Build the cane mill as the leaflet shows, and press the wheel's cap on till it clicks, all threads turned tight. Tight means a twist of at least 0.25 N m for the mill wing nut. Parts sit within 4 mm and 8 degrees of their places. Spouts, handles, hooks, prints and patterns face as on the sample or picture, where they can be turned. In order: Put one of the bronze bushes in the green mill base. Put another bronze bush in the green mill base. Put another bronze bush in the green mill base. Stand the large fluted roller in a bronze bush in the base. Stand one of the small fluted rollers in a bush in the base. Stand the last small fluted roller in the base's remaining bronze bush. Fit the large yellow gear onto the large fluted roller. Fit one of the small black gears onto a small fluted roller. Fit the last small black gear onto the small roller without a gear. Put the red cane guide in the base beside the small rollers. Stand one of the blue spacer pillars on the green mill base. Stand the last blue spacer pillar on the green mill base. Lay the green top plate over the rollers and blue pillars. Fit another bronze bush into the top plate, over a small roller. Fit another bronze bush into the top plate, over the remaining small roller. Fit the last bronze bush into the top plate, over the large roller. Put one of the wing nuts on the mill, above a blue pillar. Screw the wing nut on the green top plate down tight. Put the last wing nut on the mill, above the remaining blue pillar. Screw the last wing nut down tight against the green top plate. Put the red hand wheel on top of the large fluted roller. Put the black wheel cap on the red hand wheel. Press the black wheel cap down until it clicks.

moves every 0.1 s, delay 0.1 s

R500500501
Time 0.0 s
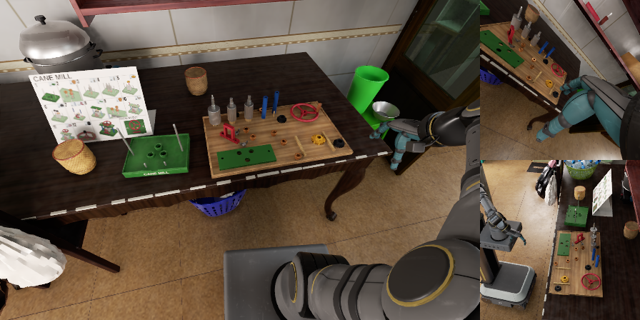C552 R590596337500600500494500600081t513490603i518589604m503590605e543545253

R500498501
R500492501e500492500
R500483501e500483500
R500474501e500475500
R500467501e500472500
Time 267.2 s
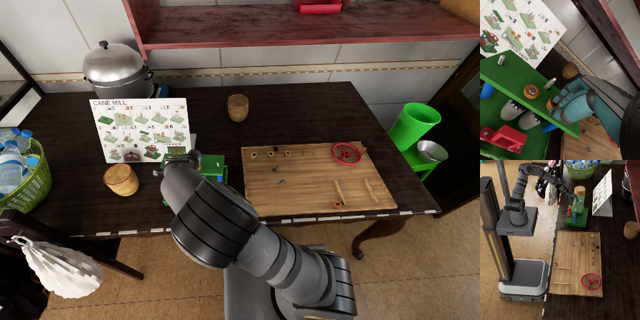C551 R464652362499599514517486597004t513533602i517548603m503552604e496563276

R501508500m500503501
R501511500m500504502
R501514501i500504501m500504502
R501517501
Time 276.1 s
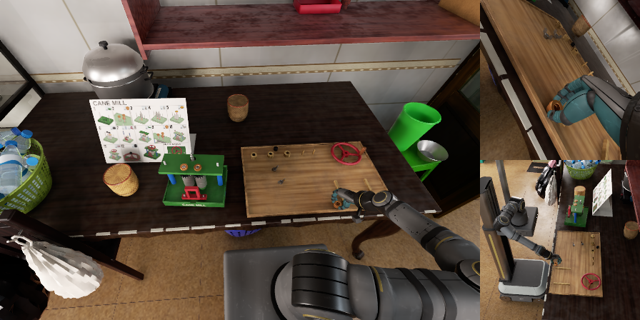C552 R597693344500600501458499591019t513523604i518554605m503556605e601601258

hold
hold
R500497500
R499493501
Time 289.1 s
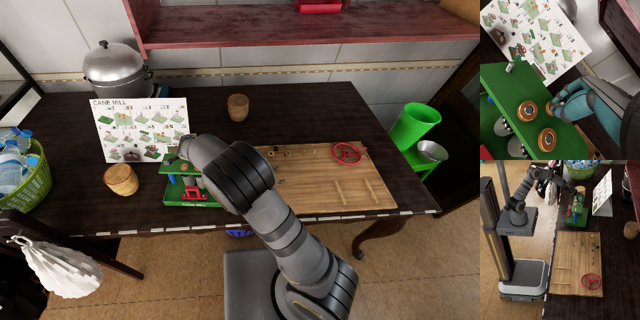C551 R458654375497600508478491597005t514532603i518548605m504550605e503564292

Ri499500500m500499500
Rt499498500
R501497500t500499500
R501494500t500501500i501499500m500501500
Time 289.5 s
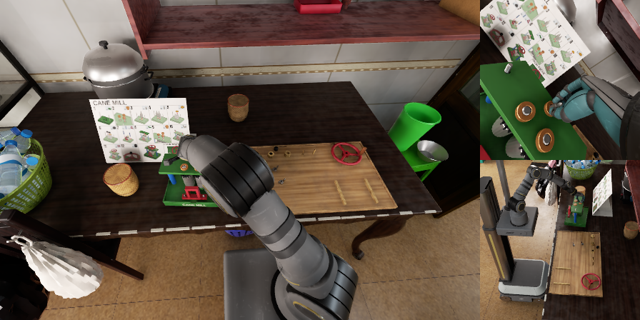C551 R458653376497600509478491597008t513529604i517550605m504550605e503564292

R502487500t501500500i501500500
R503480500t500499500i501501500m500503500
R510477502499499500500t500498500i500502500m500503500
R520479506499498500500t500494500i500507500m500506500
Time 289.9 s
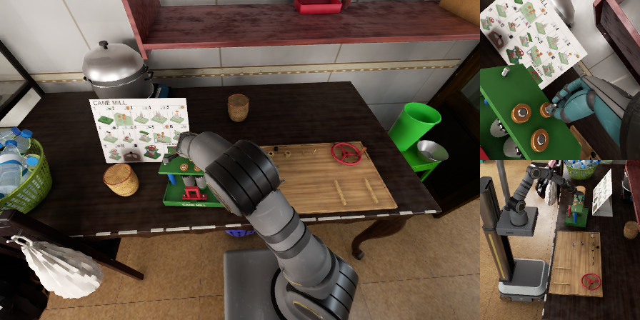C551 R459648376497600509478491597011t513528604i518551606m504552605e506561292

R535487510499496500500t500492500i500508500m500507500
R550497513499495499500m500506500
R559507514498493499500t499495500
R564516514498493499500i499502500
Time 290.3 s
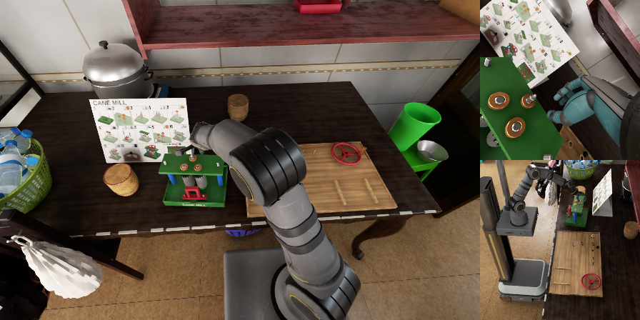C551 R470645379497600508473492596024t513521604i518558606m504558605e513558294

R565522512498492499500
R564527510498492499500
R562530508498493499500
R562532508498493499500
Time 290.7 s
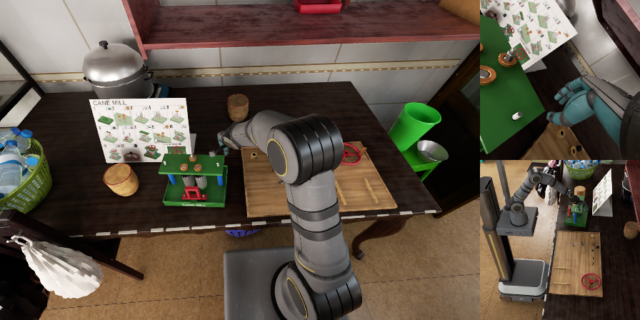C552 R489655382498600505464495593027t513520604i517559606m504559605e526559302

R562533507499493499500
R563533507499493500500
R563533507498493500500
R563533507498493499500
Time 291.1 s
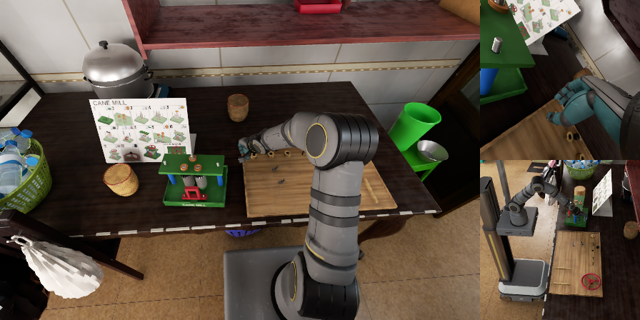C552 R507665384499600503457497590027t513520604i517560606m504559605e540563308

R563533507498494499500
R563532507499494499500e576549499
R559531506499494500500
R553530506500495500500
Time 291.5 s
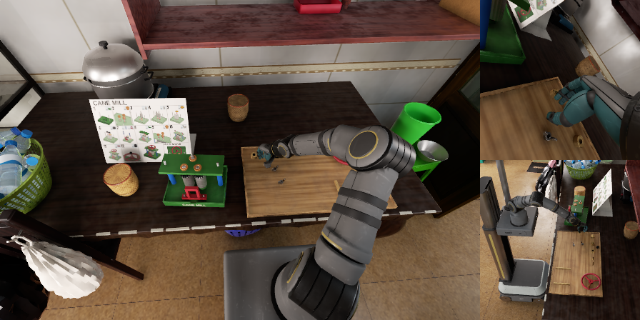C552 R527677386500600501450499587027t513520604i517560606m504559605e564575311

R540526504500496500500
R525520503
R512513501
hold
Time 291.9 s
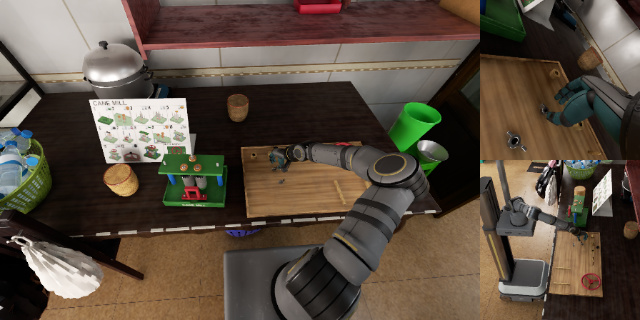C552 R540685387500600501446499584027t513520604i517560606m504559605e580591308

hold
R500501500
hold
R500500500
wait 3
R499500500
hold
hold
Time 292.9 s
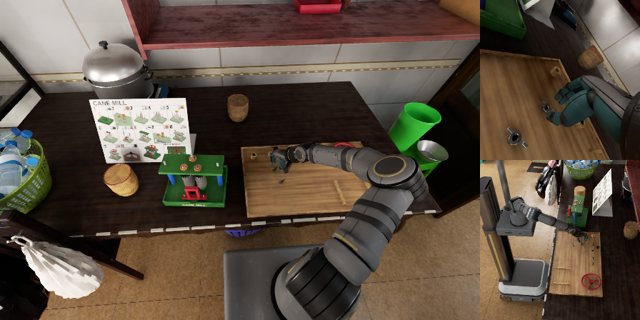C552 R540686387500600501446499584027t513520604i517560606m504559605e581593308

hold
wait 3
R499502501
R498505502
R498510503499499499500
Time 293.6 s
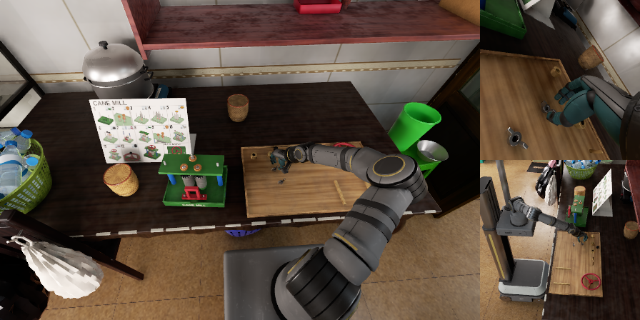C552 R540687388500600500446500584027t513520604i517560606m504559605e580593309

R498513504
R499516503
R499517501
R500515500
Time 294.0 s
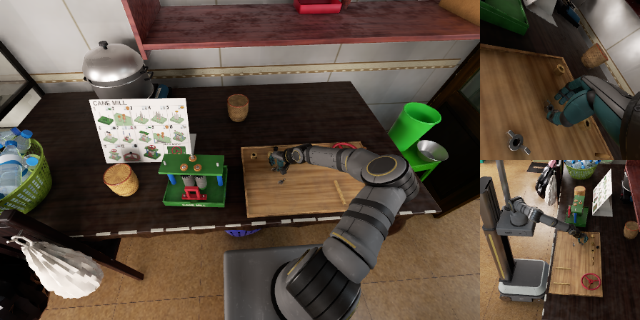C552 R539691388501600500446501584027t513520604i517560606m504559605e579596310

R500511500
hold
hold
hold
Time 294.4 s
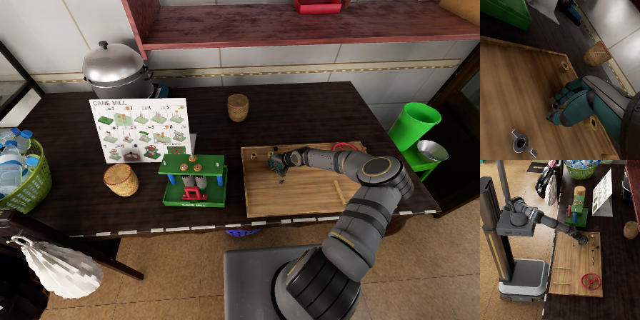C552 R539695388501600500446501584027t513520604i517560606m504559605e579598312

hold
Rt500504500i500494500m500495500
hold
Rt500504500i500494500m500495500
Rt500504501i500494500m500495500
Ri500494500m500495500
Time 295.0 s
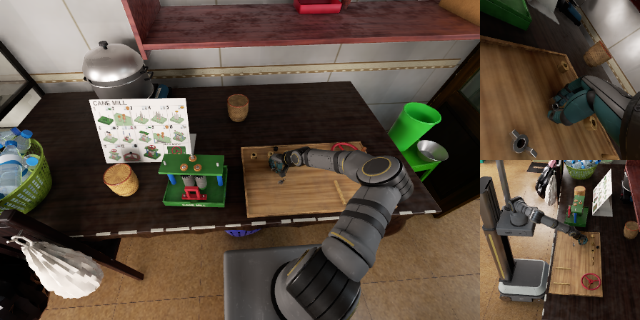C552 R539695388501600500446501584019t513523604i517554606m504555605e579598312

Rt500504500i500493500m500495500
Rt500506500i500493500m500495500
Rt500502499i500499499m500494499
Rt501507498i500495498m500499499
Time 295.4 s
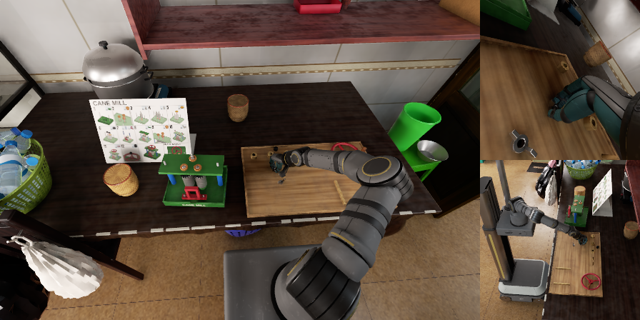C552 R539695388501600500446501584011t512525605i518548607m504549606e579598312

Rt501515495i500491496m500497498
Rt502522492i499486495m500495497
Rt502522492i499486494m500493497
hold
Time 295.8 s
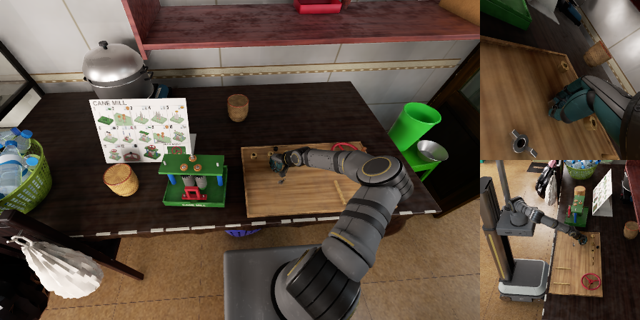C552 R539695388501600500446501584009t512527604i518547606m503549605e579598312

Ri499486494m501492496
hold
Ri499489495
hold
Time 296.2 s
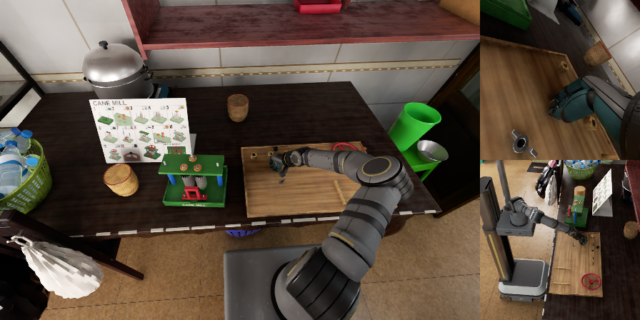C552 R539695388501600500446501584007t512528604i518545605m504550605e579598312

hold
R500497500
R499494500
R495486500
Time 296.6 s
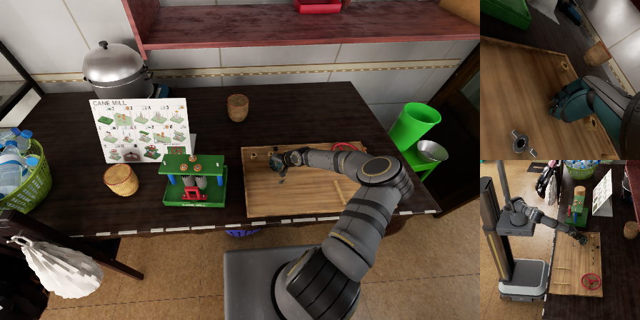C552 R539694388501600500446501584006t512528604i520544605m504550606e579598312

R488478499
R474470498t504520492m500490495
R462465496
R451462495
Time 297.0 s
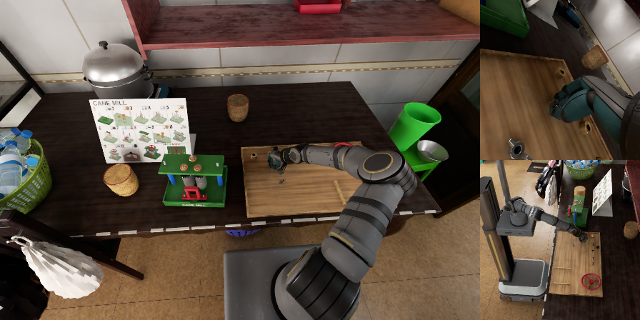C552 R534687388501600500446501584006t513528604i520544605m504550605e574589312

R446460494
R443459494500499501500
R443458494
R443458494
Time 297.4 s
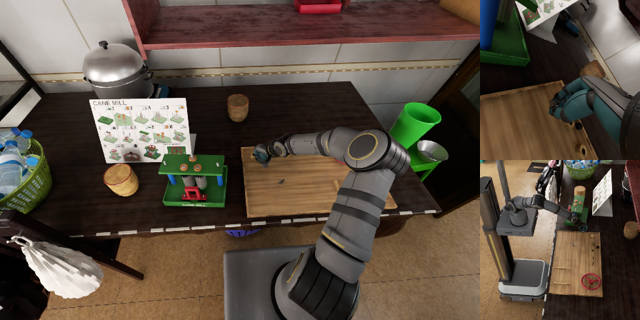C552 R519675387501600500445500584006t513529604i520544605m504550605e563578313

R443458495
R443458494e468479493
R443459494500499500500e470483494
R442462493e470487495
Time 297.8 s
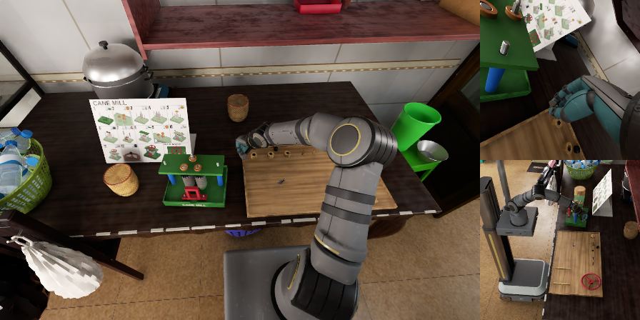C552 R500662385500600500445500583006t514529604i520544605m504550605e551569311

R440465493e468490496
R438469491e467494498
R437472490e467497499
R435477489
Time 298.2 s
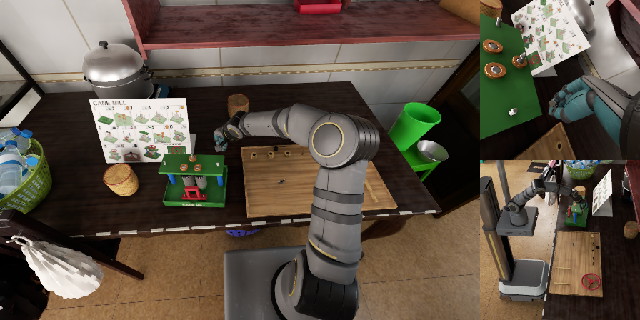C552 R477649382500600500444500583006t514529604i520544605m504550605e538565310

R434482488500499500500
R433489487
R433496485
R433502484
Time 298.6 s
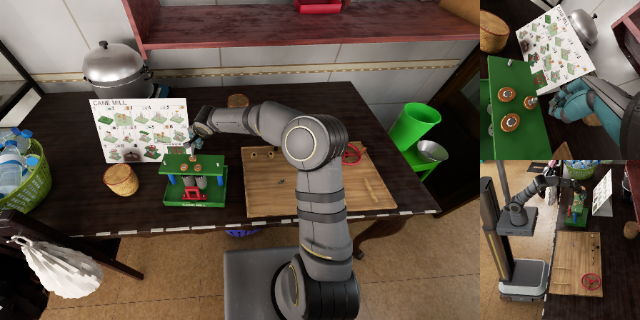C552 R458643379501600500444501583006t514529604i520544605m504550605e529566311

R435508483501499501500
R442513484
R452518485
R469517490
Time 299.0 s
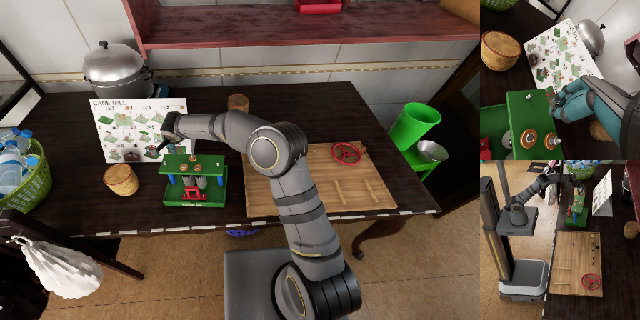C551 R438644373500600500442500582006t514529604i520544605m504550605e516573312

R483514494
R494508498
hold
hold
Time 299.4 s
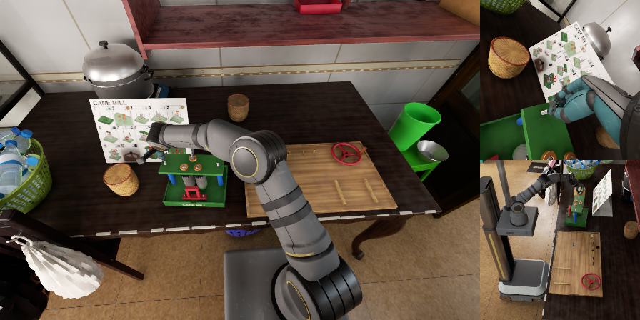C551 R432649371500600500442500582006t514529604i520544605m504550605e513576312

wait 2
R501499500
hold
R502499500i497489495m501489494
hold
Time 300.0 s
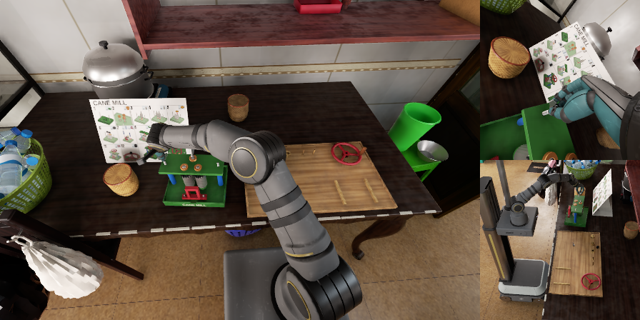C551 R432649371500600500442500582006t514529604i520544605m504550605e512576312

hold
Rm500490495
Ri498490496
hold
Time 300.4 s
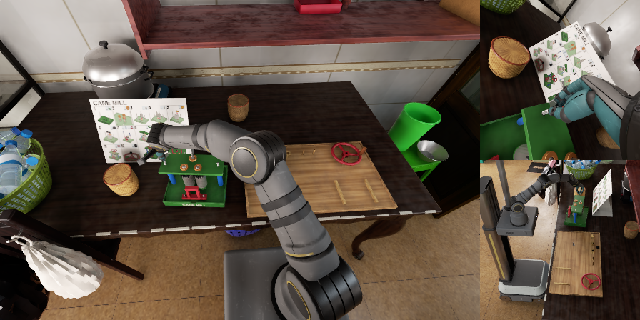C551 R432649371500600500442500582006t514528604i518545605m505549605e513575312

hold
hold
Ri500491496
hold
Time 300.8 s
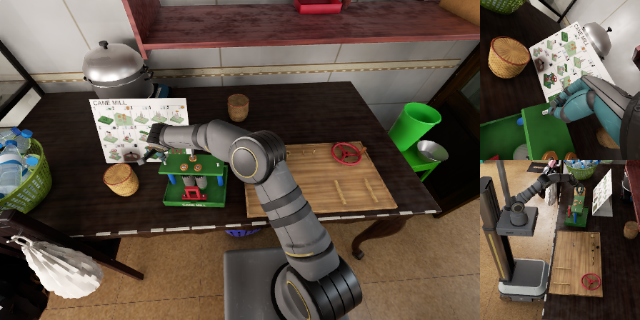C551 R432649371500600500442500582006t515529604i516545605m505549605e513575312

hold
R501499500t500519493
R501499499
R500500497
R500501495501500501500e501498499
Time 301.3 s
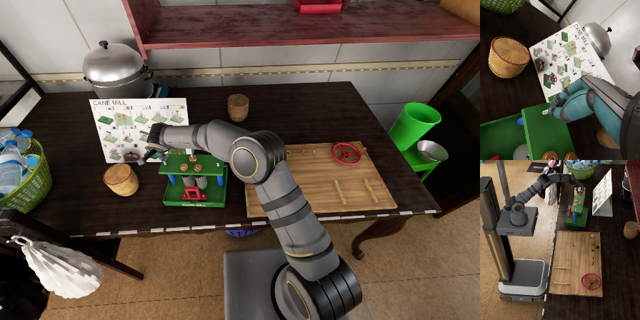C551 R432649371500600500442500582006t515528604i516544605m505549605e513575312

R500502495502500501500t499520493i501492497e501498499
R500502496e500498499
R500504498
R501505499
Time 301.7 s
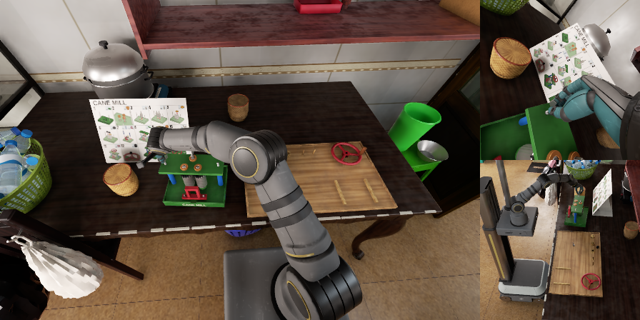C551 R432650369499600502442498582006t515529605i518545605m505549605e513575312

R501506500t498519492i498491496
R501506500t498516493i498493497m499491496
R501506500t497513495i499495498m499492497
R501506500
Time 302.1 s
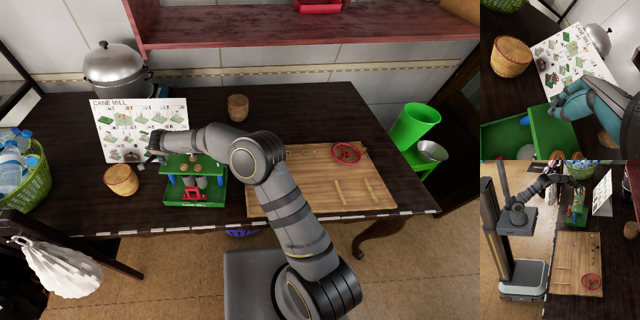C551 R432652369499600502442498582006t514529604i517545605m504549605e512575312

R501505500m501492496
R501504500
R501503500
hold
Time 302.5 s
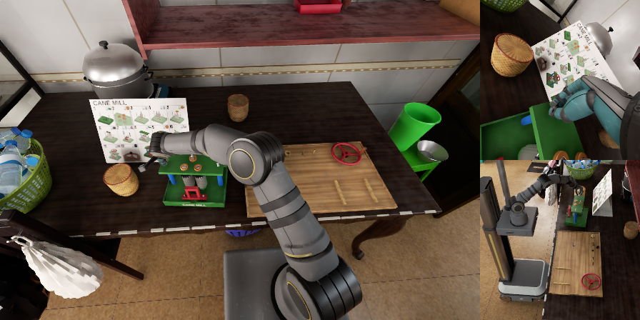C551 R432654369499600502442498582006t513528604i518545605m504550605e512576312

Rt499514495
hold
Rt500516494m500491496
Rt500518493i499493497m500490495
Rm500492496
Rt499513496i499500500
Rt499496502i501517504m499504501
Rt499475502i501528503m499519503
Rt499466500i501536500m499530502
Rt501468498i500528497m500534499
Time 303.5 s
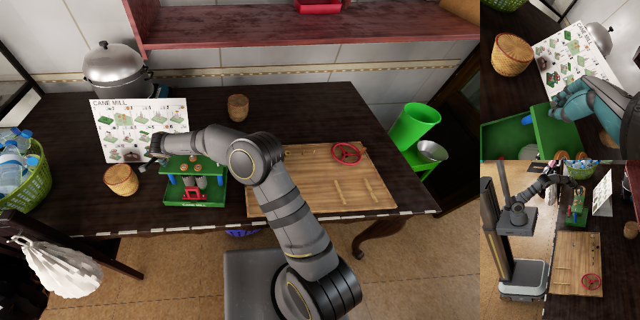C552 R427656369499600502443498582031t512518607i518563608m504560607e507578312

Rt501479497i500520496
Rt501489497m500513498
hold
hold
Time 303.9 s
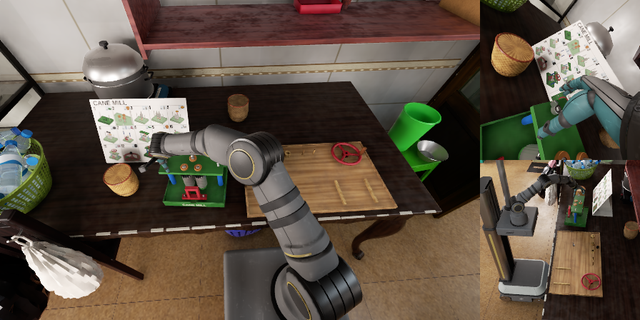C551 R431655369499600502442498582081t513492604i518587605m504588605e511576312

R506497494t500499500
R511495488499500500500
R514493483498500499500
R515493482
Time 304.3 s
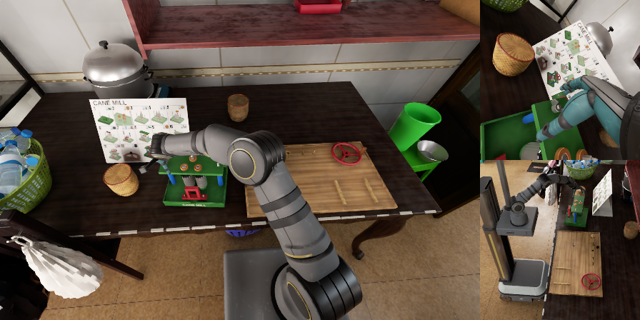C551 R433654367499600502442498582081t513489603i518589604m503589606e512574311

R510495487498500499500
hold
R503498498
hold
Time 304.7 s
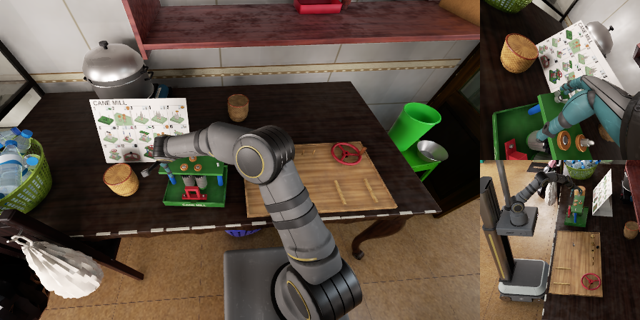C551 R436652363500600500442500582081t513489603i518589604m503589606e515570309

hold
hold
R503499504
R506499507
R514500509
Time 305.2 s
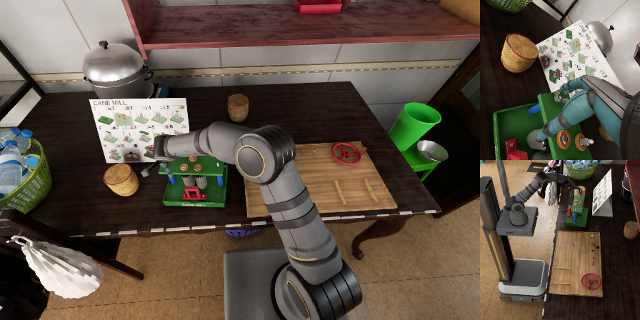C551 R437652363500600500442501582081t513489603i518589604m503589606e515569309

R522500508
R526499500
R526499489
R517499479
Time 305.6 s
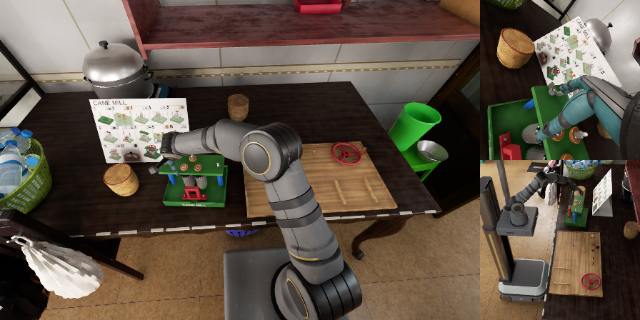C551 R442652365500600500442500582081t513489603i518589604m503589606e518568309

R507500473
R494500473
R485500476i500495502
R478500482
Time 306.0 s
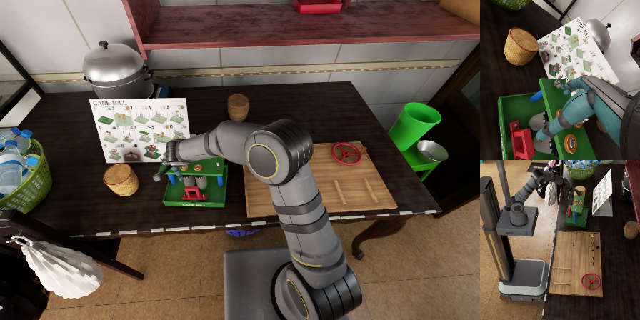C552 R441654358500600500443500582081t513489603i517592603m503589606e514564303

R473500488i501496502
R473499501i501499501
R475499512i500501500
R484500522
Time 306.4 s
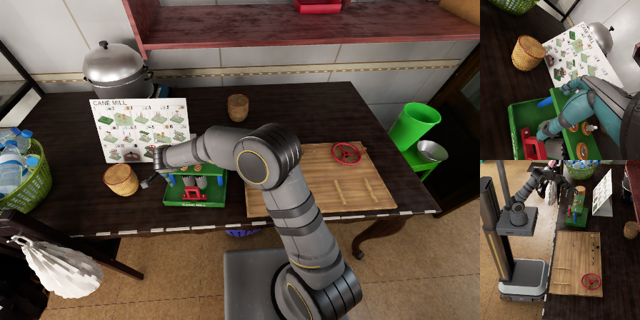C552 R432654354501600500443501582081t513489603i518587605m502588606e509567304

R495500528m502503499
R508500528m502504499e507512515
R517500524i500501500m501505499e512505512
R524500518m499505499e516498507
